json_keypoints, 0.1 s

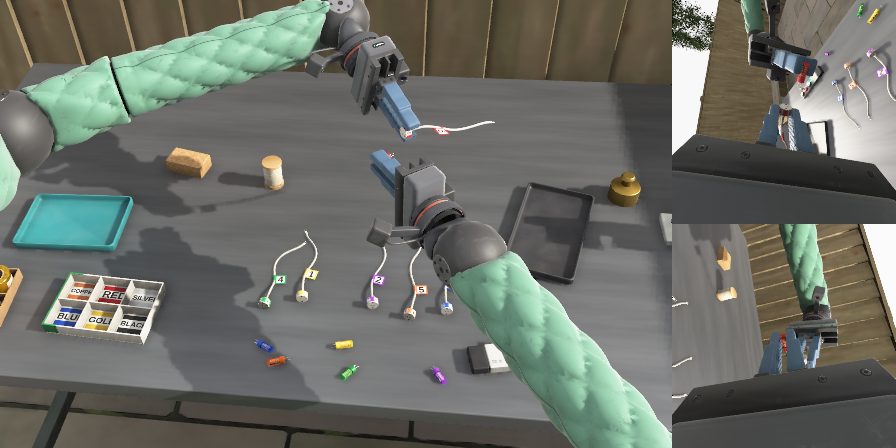R 819 177 207, 34 94 -2, 1 2 100, 8. L 888 184 227, -33 -88 -33, 11 31 -94, 16. Camera 189 -340 894, 51 50 -70, 66 -75 -4
{"right": {"points": [778.8, 64.5, 209.2, 819.4, 177.2, 192.9, 819.6, 177.6, 221.2]}, "left": {"points": [927.3, 290.1, 266.6, 889.6, 189.5, 210.3, 885.5, 178.6, 243.8]}}

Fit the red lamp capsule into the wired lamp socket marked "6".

{"right": {"points": [785.0, 67.5, 203.6, 825.8, 180.7, 202.5, 825.5, 179.2, 222.7]}, "left": {"points": [927.4, 290.4, 266.8, 888.7, 187.4, 217.9, 886.4, 181.3, 236.8]}}
